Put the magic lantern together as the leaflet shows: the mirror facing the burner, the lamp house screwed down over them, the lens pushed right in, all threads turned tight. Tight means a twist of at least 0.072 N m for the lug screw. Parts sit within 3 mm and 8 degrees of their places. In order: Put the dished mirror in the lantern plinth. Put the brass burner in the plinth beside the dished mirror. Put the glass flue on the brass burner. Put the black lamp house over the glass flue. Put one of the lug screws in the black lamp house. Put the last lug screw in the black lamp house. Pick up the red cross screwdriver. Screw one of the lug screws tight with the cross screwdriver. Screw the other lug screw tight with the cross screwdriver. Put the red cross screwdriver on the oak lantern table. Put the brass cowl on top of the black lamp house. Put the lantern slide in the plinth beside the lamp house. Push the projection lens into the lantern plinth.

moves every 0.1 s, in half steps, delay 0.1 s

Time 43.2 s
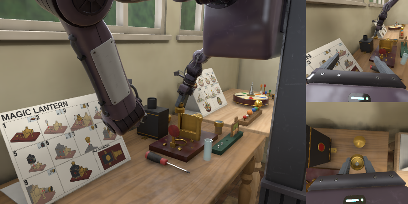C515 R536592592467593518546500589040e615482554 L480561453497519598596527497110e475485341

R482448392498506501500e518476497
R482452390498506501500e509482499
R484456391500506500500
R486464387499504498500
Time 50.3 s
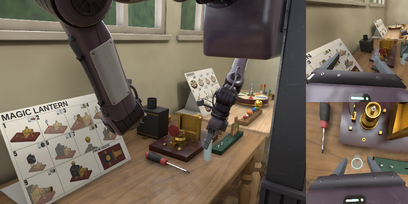C515 R557609493474596511538500593063e609501548 L479561453497519598596526497110e475485342

hold
hold
R502500499500500500494
hold
hold
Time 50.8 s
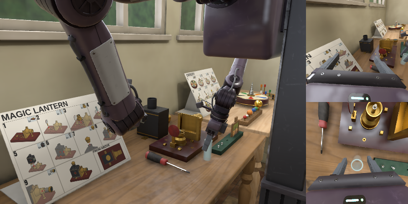C515 R557610493474596511538500593063e608502548 L480561453497519598596526497110e475485342

hold
R503498500500500500494
hold
R502500499500500500494
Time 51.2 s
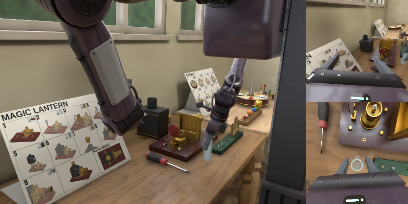C515 R557610493474596511538500593051e608502548 L479561453497519598596526497110e475485342

R502500499
R502500499500500500494
hold
R503500500500500500494
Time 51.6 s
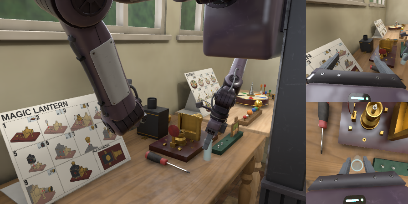C515 R557610493474596511538500593038e608502548 L479561453497519598596526497110e475485342

hold
R502498499500500500494
R502498499
hold
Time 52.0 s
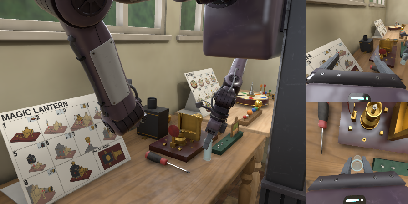C515 R557610493475596511538500593031e608502548 L479561453497519598596526497110e475485342

hold
R503486500501500502494
R500468503
R486440515500504500500
R468418530498508501500
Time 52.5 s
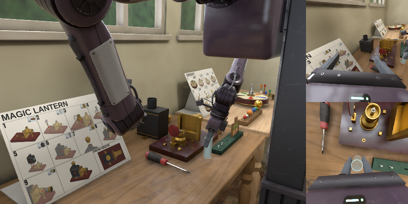C515 R556605494474596511538500592031e611498549 L479561453497519598596526497110e475485342

R453420548500512500500
R443430561499516498500
R436436568499518498500e463488514
R434442572502520499500
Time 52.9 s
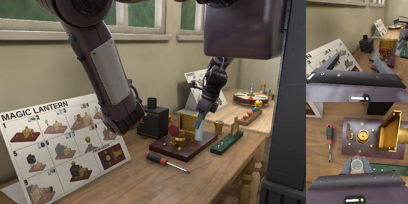C515 R546590503474596512546501589031e613493551 L480561453497519598596526497110e475485342

R436466568502518499500
R445494557502516499500
R466510534500510500500
R488512511
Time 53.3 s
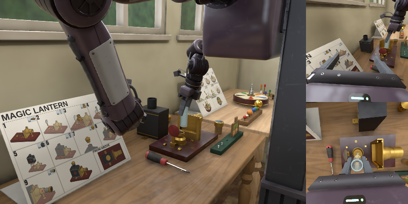C515 R532583517477596516557500582031e604492553 L479561453497519598596526497110e475485341

R502508499
hold
hold
hold
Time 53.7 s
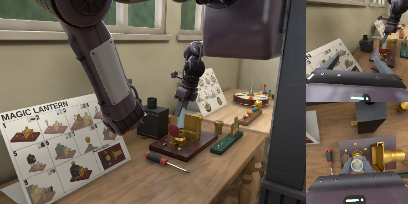C515 R531584519477596516558500581031e603493553 L480561453497519598596526497110e475485341

hold
hold
R500504500
R498508501
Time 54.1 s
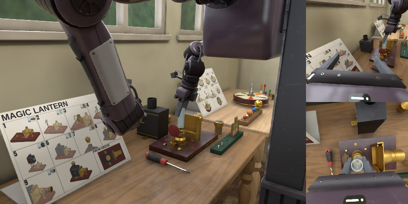C515 R531585519477596516558500581031e603493553 L479561453497519598596526497110e475485341

R500512500
R502514499
R502514499
R502510499
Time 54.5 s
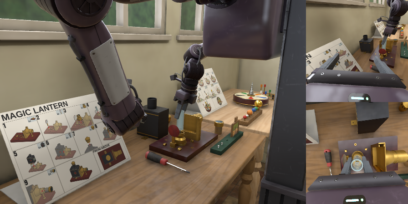C515 R530588519477596516558500581031e603494553 L479561453497519598596526497110e475485341

R502508499
R502506499
hold
R503500500
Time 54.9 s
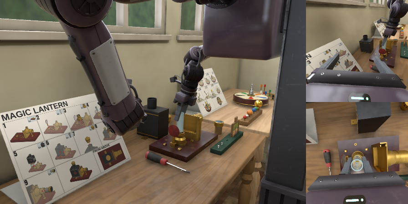C515 R530590519477596516558500581031e603495552 L479561453497519598596526497110e475485341

hold
hold
R502502499
R502508499
R502512499
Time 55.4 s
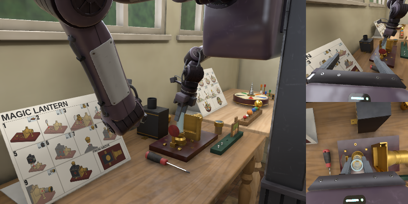C515 R530590519477596516558500581031e603495552 L479561453497519598596526497110e475485341

R502512499
R502510499
R502508499
hold
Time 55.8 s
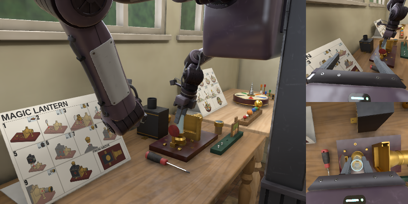C515 R530593519477596516558500581031e603496552 L480561453497519598596526497110e475485341

R502500499500500500500
hold
hold
R502502499500500500515
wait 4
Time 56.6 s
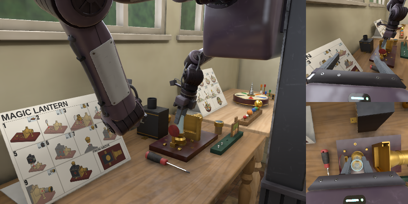C515 R530593519478596516558500581043e602497552 L480561453497519598596526497110e475485341

hold
R504494499
R508482497
R508466494
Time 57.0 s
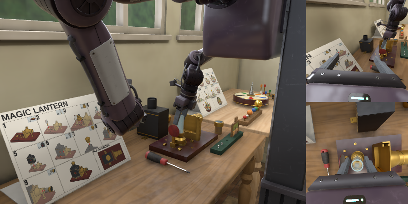C515 R530593519478596516558500581046e602496552 L479561453497519598596526497110e475485341

R511452492
R513444493500500500534
R500434510501500502500
R484432533
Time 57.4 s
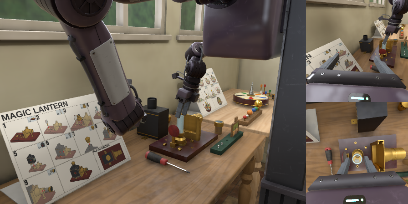C515 R532583517477596516558500581046e604493553 L479561453497519598596526497110e475485341

R463444558502498503500
R445460578503498505500e490474507
R437470584503498505500e483480507
R437472584503498505500e479486505
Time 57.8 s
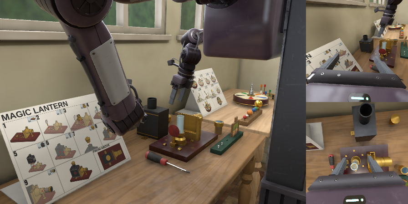C515 R522570532474595518557500582079e603486555 L480561453497519598596526497110e475485341

R440474585503498505500
R442478581503500505500
R448492569503500505500
R458504555
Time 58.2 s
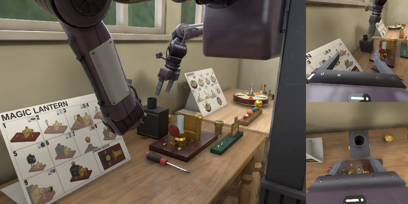C515 R509566550471594520557500582080e598485556 L479561453497519598596526497110e475485341

R474512533
R487514517
R497510502501498502500
hold
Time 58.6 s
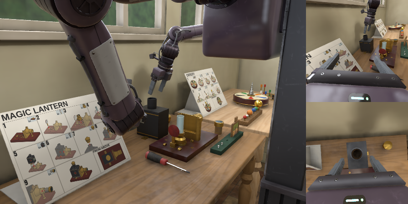C515 R503568557471593520556500583080e596486556 L479561453497519598596526497110e475485341

hold
hold
R497514502
R490532507
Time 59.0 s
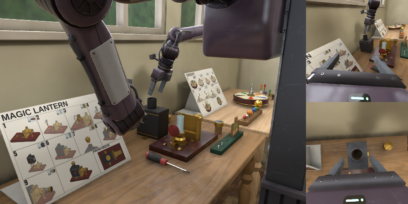C515 R503569557470593520556500583080e595487555 L480561453497519598596526497110e475485341

R487544509
R484550509
R487548509
R489542508
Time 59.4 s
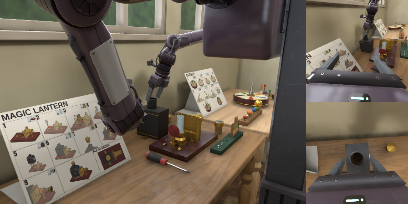C515 R499580559470593520556500583080e591491554 L479561453497519598596526497110e475485341

R492528506
R498514501
R500504500
hold
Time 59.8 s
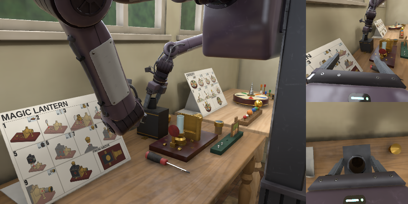C515 R498585560470593520556500583080e589493553 L479561453497519598596526497110e475485341

hold
R502498499500500500460
R502498499500500500460
R502498499500500500460
hold
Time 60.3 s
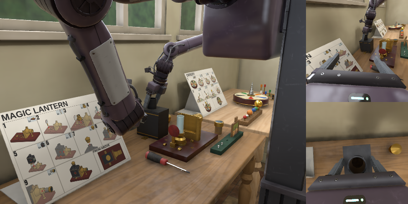C515 R498585560470593520556500583075e589493553 L479561453497519598596526497110e475485341

R502498499501500502460
R503498500501500502460
R504500499500500500490
R503500500500502500490
R502500499500502500490
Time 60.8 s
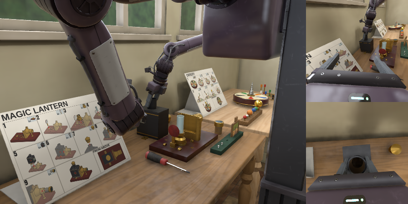C515 R498585560470593521556500583048e589493553 L480561453497519598596526497110e475485341

R502500499500500500500
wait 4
R502486499
R503468498
R504430495500506500500
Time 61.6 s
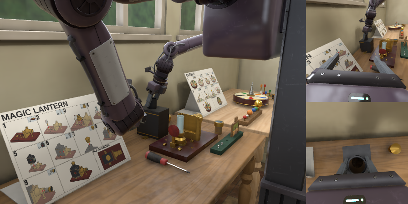C515 R498584560470593520556500583048e589493553 L479561453497519598596526497110e475485341

R511400487497512500500
R518384480496520498500e498458511
R525382473494528495500e485454510
R529382465494536495500e478442511
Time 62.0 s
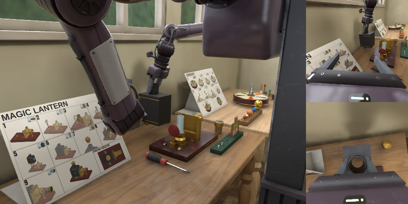C515 R500563557474594521565501576048e591486555 L480561453497519598596526497110e475485341

R533392457494544495500e470422509
R536416454495546493500e466398504 Le498502504
R540438456497546492500e466386497
R543450454500548493500e460386485
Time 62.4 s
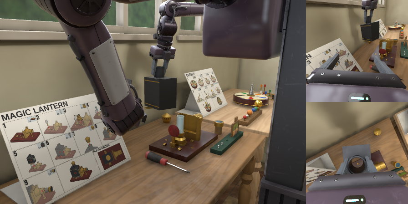C515 R507543548485596524586501551048e586469557 L479561453497519598596526497110e475485341

R548454446504554492500e450382472
R554460442506560491500e441392459
R553468440507562493500e444414456
R550484440508562497500e452436461
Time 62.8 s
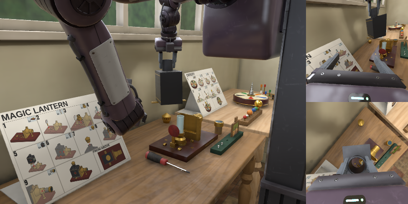C515 R519533534504595530600494505048e574441550 L479561453497519598596526497110e475485341

R549502441503562505500e467448464
R549514448503562508500e473454465
R550516457505562504500e468458462
R546522465507556500500e462470464
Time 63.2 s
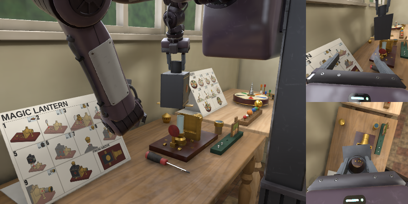C515 R528535524513595529593499464048e569433544 L479561453497519598596526497110e475485342

R534538478507538500500e459498477
R522544489506522498500
R509530496
R504514499
